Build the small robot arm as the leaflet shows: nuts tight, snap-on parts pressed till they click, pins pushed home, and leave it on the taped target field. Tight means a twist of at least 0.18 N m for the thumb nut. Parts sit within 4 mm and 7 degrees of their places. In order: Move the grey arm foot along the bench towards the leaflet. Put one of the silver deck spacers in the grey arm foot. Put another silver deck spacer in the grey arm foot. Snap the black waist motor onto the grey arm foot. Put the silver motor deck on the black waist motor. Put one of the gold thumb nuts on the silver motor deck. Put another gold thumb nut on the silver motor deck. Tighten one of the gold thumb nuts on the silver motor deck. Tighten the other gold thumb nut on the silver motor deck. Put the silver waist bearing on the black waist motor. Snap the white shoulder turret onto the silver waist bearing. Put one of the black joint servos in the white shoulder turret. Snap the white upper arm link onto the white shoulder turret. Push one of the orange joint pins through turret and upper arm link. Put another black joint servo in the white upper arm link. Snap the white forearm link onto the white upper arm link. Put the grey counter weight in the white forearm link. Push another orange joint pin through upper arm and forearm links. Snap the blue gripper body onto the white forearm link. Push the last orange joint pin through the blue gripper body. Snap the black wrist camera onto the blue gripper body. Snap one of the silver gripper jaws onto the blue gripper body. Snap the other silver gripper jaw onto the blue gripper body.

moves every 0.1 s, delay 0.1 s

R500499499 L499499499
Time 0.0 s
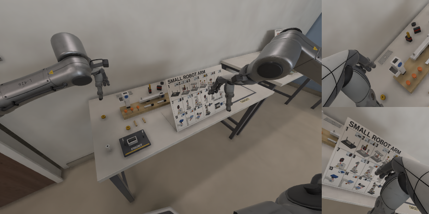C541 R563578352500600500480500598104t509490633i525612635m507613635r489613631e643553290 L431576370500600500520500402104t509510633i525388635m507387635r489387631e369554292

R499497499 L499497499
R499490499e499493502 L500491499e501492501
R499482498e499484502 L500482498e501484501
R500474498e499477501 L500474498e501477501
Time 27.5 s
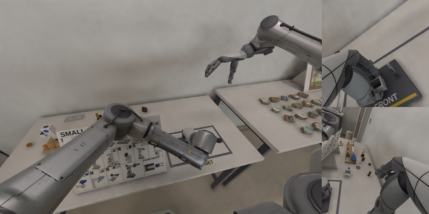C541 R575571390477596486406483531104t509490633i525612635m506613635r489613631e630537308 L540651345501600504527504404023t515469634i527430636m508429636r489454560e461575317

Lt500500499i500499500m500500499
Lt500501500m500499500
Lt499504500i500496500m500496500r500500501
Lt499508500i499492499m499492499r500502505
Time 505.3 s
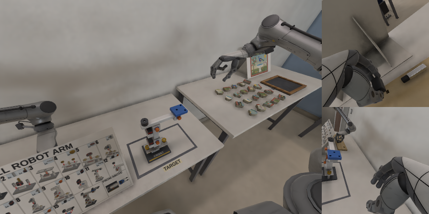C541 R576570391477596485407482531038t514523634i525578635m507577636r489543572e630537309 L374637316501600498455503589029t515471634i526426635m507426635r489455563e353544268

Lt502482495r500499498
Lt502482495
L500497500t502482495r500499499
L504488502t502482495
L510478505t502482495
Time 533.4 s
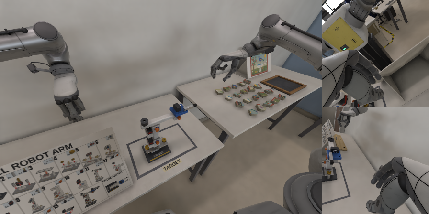C541 R576570391477596485407482531038t514523634i525578635m507577636r489543572e630537309 L417580329505600496455505589021t515468634i526431636m507431635r489457571e365524281

L454538490e486517485
L455538488e487515484
L455536486e488515485
L454533484e488515483
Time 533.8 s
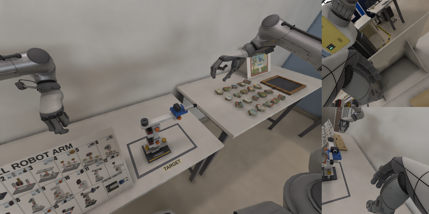C541 R576570391477596485407482531038t514523634i525578635m507577636r489543572e630537309 L398595325503600496455505589021t515468634i526431636m507431635r489457571e358531273

L452530482e489512483
L451527480
L451525478500500501500
L451521476
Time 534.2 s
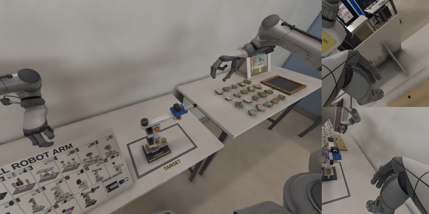C541 R576570391477596485407482531038t514523634i525578635m507577636r489543572e630537309 L378608319504600496455505589021t515468634i526431636m507431635r489457571e352536264

L450518475
L450516473
L450514472e494503482
L450513472e496500485
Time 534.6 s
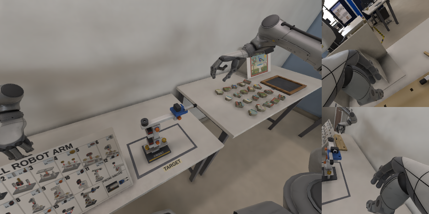C541 R576570391477596485407482531038t514523634i525578635m507577636r489543572e630537309 L358616309503600496455505589021t515468634i526431636m507431635r489457571e349539255

L451513472
L453514472
L457516475
L467520481
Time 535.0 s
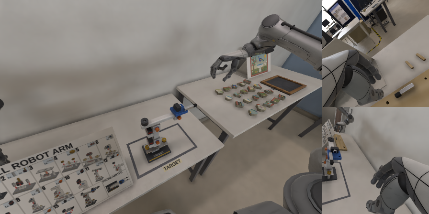C541 R576570391477596486407482531038t514523634i525578635m507577636r489543572e630537309 L338622298504600496455505589021t515468634i526431636m507431635r489457571e347540248

L479523488
L491523494
L498518498
L501510499500500501500
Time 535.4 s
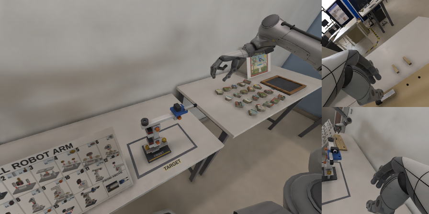C541 R576570391477596486407482531038t514523634i525578635m507577636r489543572e630537309 L328631292503600496455506589021t515468634i526431636m507431635r489457571e346544247

hold
hold
hold
hold
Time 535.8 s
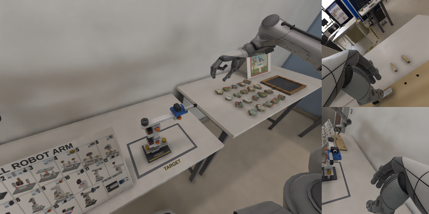C541 R576570391477596486407482531038t514523634i525578635m507577636r489543572e630537309 L328634292503600495455505589021t515468634i526431636m507431635r489457571e346546248

hold
L502499500
hold
L502499500
hold
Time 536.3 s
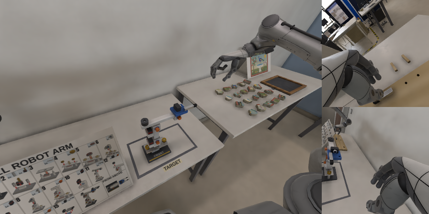C541 R576570391477596485407482531038t514523634i525578635m507577636r489543572e630537309 L328634292503600495455505589021t515468634i526431636m507431635r489457571e346546248

hold
hold
L500510498
L500521497500499501500
L500527498
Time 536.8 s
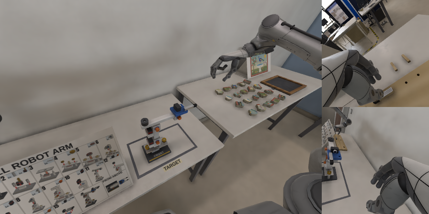C541 R576570391477596486407482531038t514523634i525578635m507577636r489543572e630537309 L328635292503600496455505589021t515468634i526431636m507431635r489457571e346546248

L499526499
L500523499e502511511
L501517499t500498500i500503500m500501500
L501508499t501495500i500506500m500504500
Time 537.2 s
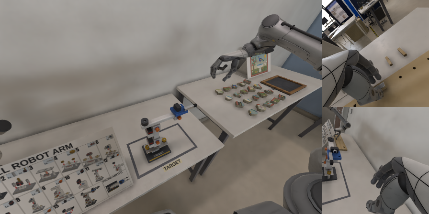C541 R576570391477596485407482531038t514523634i525578635m507577636r489543572e630537309 L328646292502600495454505589021t515468634i526431636m507431635r489457571e347552251

Lt501495500i500506500
Lt501495500i500506500m500505500
L500501499t501494500i500506500m500505501
Lt501494500i499507500
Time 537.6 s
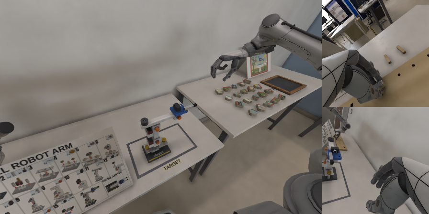C541 R576570391477596486407482531038t514523634i525578635m507577636r489543572e630537309 L328647292502600496454505589012t516465635i526437636m507435635r489457571e347552252

Lt500498499i499501499m500505500
Lt501493498i498506498m499503498
L500501499t501486495i498509496m499506496r500499498
L500496499t502479493i498512496m499508496r500500497
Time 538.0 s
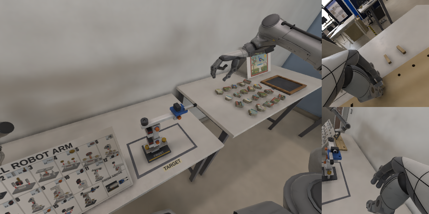C541 R576570391477596485407482531038t514523634i525578635m507577636r489543572e630537309 L328647292502600496454505589009t516464635i526439636m507439636r489457571e347552252

L500491499t502478493m500508496r500500497
L500484499t502479493r500500497
L500480499t502480493m499508496r500500497
L501480499t502480493r500500497
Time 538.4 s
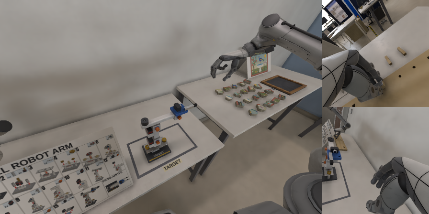C541 R576569391477596485407482531038t514523634i525578635m507577636r489543572e630537309 L328644292502600495454505589007t516462635i526440636m507439635r489456568e347551251

L501483499t502480493r500499497
L500489499t502480493r500499497
Lt502480493r500499497
Lt502480493r500499497
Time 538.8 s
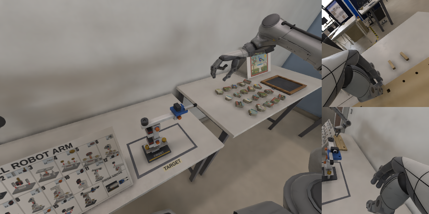C541 R576569391477596485407482531038t514523634i525578635m507577636r489543572e630537309 L328638292502600496454505589007t516462635i526440636m507439635r489455564e346547249

Lt501480493
Re499497502 L502498500t501480493r500499499
L506490502t501480493r500499499
L513481507t501480493
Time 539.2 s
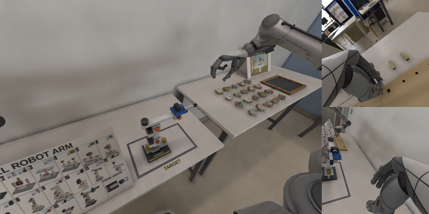C541 R576570391477596485407482531038t514523634i525578635m507577636r489543572e630537309 L328638292502600495454505589007t516462635i526440636m507439635r489454561e347548249

L527481514t501480493
L539485522t501480493
L547490527500500499500t501480493
L550492529t501480493
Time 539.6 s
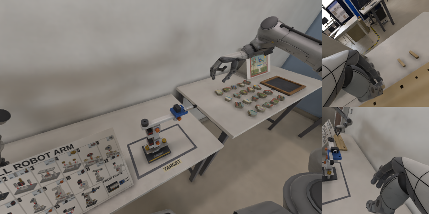C541 R576571391477596485407482531038t514523634i525578635m507577636r489543572e630538309 L338633298501600496454505589007t516462635i526440636m507439635r489454560e347545250

L551494529t501480493e508500525
L551494528t501480493
L551494527t501480493
L552494527t501480493
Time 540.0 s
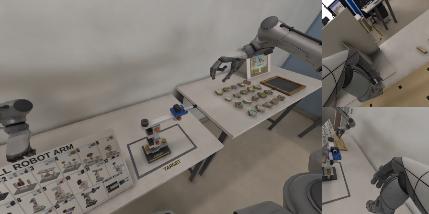C541 R576571391477596485407482531038t514523634i525578635m507577636r489543572e630538309 L358630310502600495454505589007t516462635i526440636m507439635r489454560e349545259

L552495527t501480493
L552495527501500499500t501480493e515504532
L552496526t500480493e517504533
L553495525t500480493e519504534
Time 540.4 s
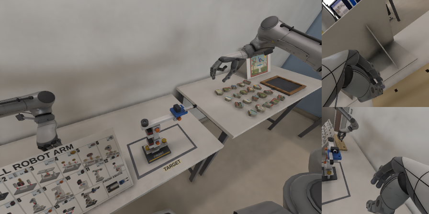C541 R576571391477596485407482531038t514523634i525578635m507577636r489543572e630538309 L379628321502600496455505589007t516462635i526440636m507439635r489454560e354547270

L553495525500500498500t500480493i497512495e521507535
L552494524t500480493e523506535
L552495523t500480493e525506535
L553493523501500499500t500480493i497511496e527504534
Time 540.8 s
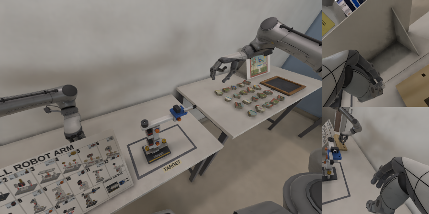C541 R576572391477596485407482531038t514523634i525578635m507577636r489543572e630538309 L401627332503600495455506589007t516462635i526440636m507439635r489454560e362549283

L554490522t500480493e529501532
L553488520t500480493
L553486517t500480493
L552482515501500499500t500480493
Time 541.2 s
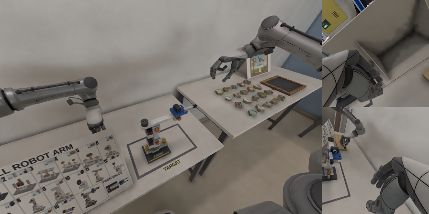C541 R576571391477596485407482531038t514523634i525578635m507577636r489543572e630538309 L423623341503600496455505589007t516462635i526440636m506439635r489454560e373549296

L551478512t500480493e531493525
L551474510t500480493e532488523
L551472507t499480493e532488521
L550471506t499480493e532491519
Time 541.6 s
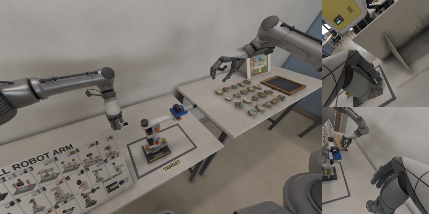C541 R576571391477596485407482531038t514523634i525578635m507577636r489543572e630538308 L445615347503600496455505589007t516462635i526440636m506439635r489454560e385546306

L549470506t499480493e534488518
L549470505500501498500t499480493e536487517
L549470506t499480493
L550470505t499480493
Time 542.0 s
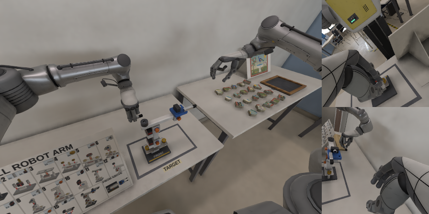C541 R576571390477596485407482531038t514523634i525578635m507577636r489543572e630538308 L466603350504600496455505589007t516462635i526440636m506439635r489454560e399540313

L550470505t499480493
L549470505t499480493e545487512
L549470505t499480493e548485510
L549471505t499480493e550486507
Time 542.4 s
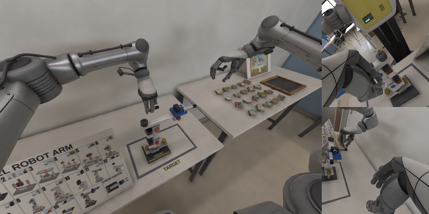C541 R576571390477596485407482531038t514523634i525578635m507577636r489543572e630538308 L486591353505600496456506590007t516462635i526440636m506439635r489454560e415535319

L550471505501500499500t498480493m500507497e553489505
L550471505t498480493e557489503
L549473504t498480493e559490499
L546478504t498481493e560493495
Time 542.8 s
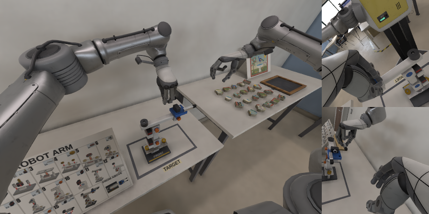C541 R576571390477596485407482531038t514523634i525578635m507577636r489543572e630538308 L507579356505600496456506590007t516462635i526440636m507439635r489454560e436529321

L536491503t498481493e550500494
L524503502t498481493
L511512501t498481493
L502515499t498481493
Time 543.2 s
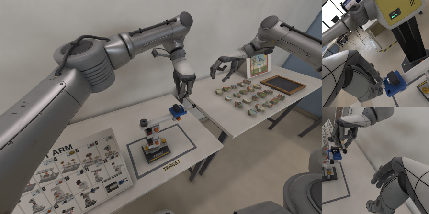C541 R575571390477596485407482531038t514523634i525578635m507577636r489543572e629538309 L523574358505600496456506590007t516462635i526440636m507439635r489454560e455528320

L498510498t498481493
L498503498t498481493
Lt498481493
Lt498481493
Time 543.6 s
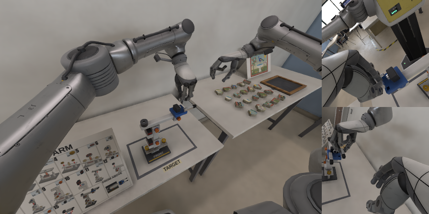C541 R575571390477596485407482531038t514523634i525578635m507577636r489543572e630538308 L524579358505600496456506590007t516462634i526440636m507439635r489454560e456530320

Lt498481493
Lt497481493
L498499497t497481493
L497499496t497481493
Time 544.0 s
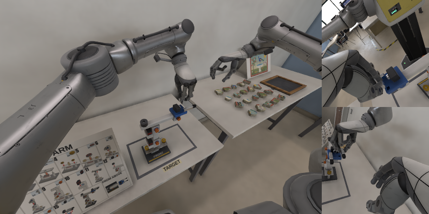C541 R575571390477596485407482531038t514523634i525578635m507577636r489543572e629538308 L524579358505600496456506590007t516462634i526440636m507439635r489454560e456531320

Lt497481493
Lt497481493
Lt497481493
Lt497481493
L499500498t497481493
L500504497500499501500t497481493
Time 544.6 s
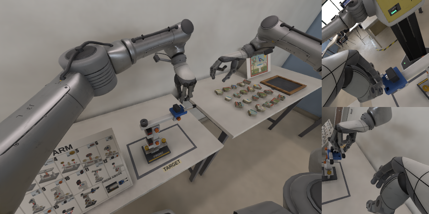C541 R575571390477596485407482531038t514523634i525578635m507577636r489543572e629538308 L523579358505600496456506590007t516462634i526440636m507439635r489454560e455530320

L501508496t497481493
L500509496500499501500t497481493
L499509498t497481493
L499509499t497481493
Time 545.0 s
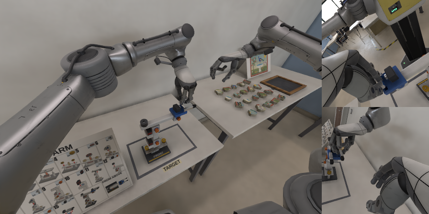C541 R575571390477596485407482531038t514523634i525578635m507577636r489543572e629538308 L524582357504600496455505589007t516462634i526440636m507439635r489454560e455532321

L499508498t497481493
L499505498t496481493
L498501498t496481493
Lt496481493m499508496e506499499
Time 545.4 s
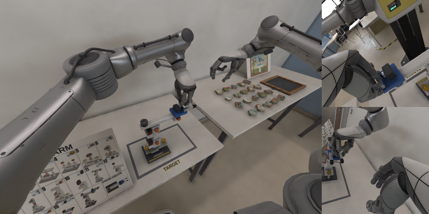C541 R575571390477596485407482531038t514523634i525578635m507577636r489543572e629538308 L524585357504600496455505589007t516462634i526440636m507439635r489454560e454534321

Lt496481493
Lt496481493
Lt496481493
L499499498t496481493
L499500498t496481493
L499501498t496481493
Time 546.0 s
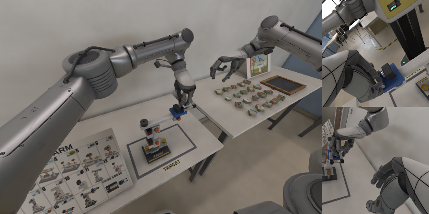C541 R575571390477596485407482531038t514523634i525578635m507577636r489543572e629538308 L524585357504600496455505589007t516462634i526440636m507439635r489454560e454533321

L499502498t496481493
L499503498t496481493
L499503498t496481493
L499503498t495481493
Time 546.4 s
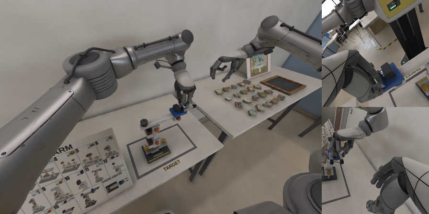C541 R575571390477596485407482531038t514523634i525578635m507577636r489543572e629538308 L524586357504600496455505589007t516462634i526440636m507439635r489454560e454534321

Lt495481493
Lt495481494
Lt495481494
Lt495481494
Lt495481493
L499499498t495481493
L499498498t495481493
L499497498t495481493
Lt495481493
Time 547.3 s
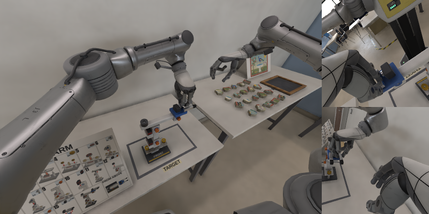C541 R575571391477596485407482531038t514523634i525578635m507577636r489543572e629538308 L524586357504600496455505589007t516463634i526440636m507439635r489454560e455534321

L499497498t495481493
Lt494481493
Lt494481493
Lt494481493
Lt496489497i499507498m500504498
Lt499498500i500501500m500501500
Lt500501500i500499500m500499500
hold
Lt500500499i499499499m500499499
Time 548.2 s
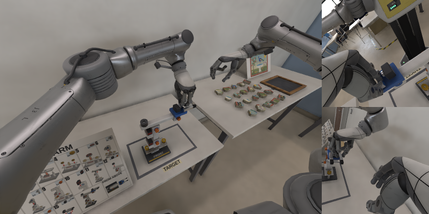C541 R575571390477596485407482531038t514523634i525578635m507577636r489543572e629538308 L524586357504600496455505589009t516464635i526439637m507438636r489454560e454534321

Lt500501500m500499500
Lt499504500i500496500m500496500
Lt499506500i500492500m500494500r500502504
Lt499504500r500503507
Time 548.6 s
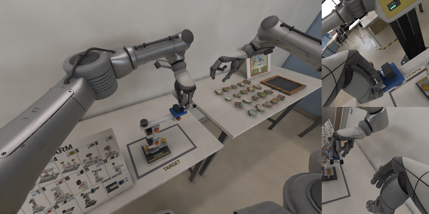C541 R575571390477596485407482531038t514523634i525578635m507577636r489543572e629538308 L524586357504600496455505589013t516466635i526437636m507436635r489454560e454534321

Lt500500499i500496500r500503507
Lr500501506
Lr500500504
L499495498i500501499r500500503
